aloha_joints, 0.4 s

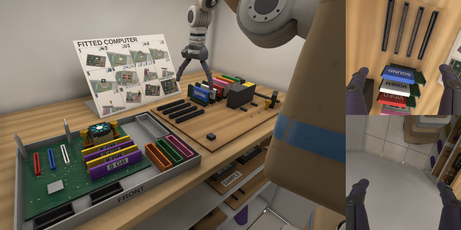R joints 153 4 -145 69 -85 71 35, 405 -242 380, 0 0 -100, 0 100 0, 126, tips 0 -74 146, 0 74 147. L joints -17 135 -24 106 -34 29 31, 279 564 119, -1 0 -100, -2 100 0, 126, tips 0 77 145, 0 -75 146. Torso joints 479. Base. Camera -364 195 378, 71 51 -49, 60 -80 2
[-0.305, 2.349, -0.417, 1.850, -0.590, 0.502, 0.535, 1.00, 0.000, 0.077, 0.145, 0.000, -0.075, 0.146, 2.666, 0.065, -2.537, 1.205, -1.484, 1.243, 0.614, 1.00, 0.000, -0.074, 0.146, 0.000, 0.074, 0.147, 0.479, 0.000, 0.000, 0.000]

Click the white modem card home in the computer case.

[-0.643, 2.377, -0.092, 1.558, -0.626, 0.615, 0.340, 1.00, 0.000, 0.077, 0.145, 0.000, -0.076, 0.145, 2.666, 0.071, -2.526, 1.212, -1.486, 1.235, 0.621, 1.00, 0.000, -0.074, 0.146, 0.000, 0.074, 0.147, 0.480, 0.000, 0.000, 0.000]
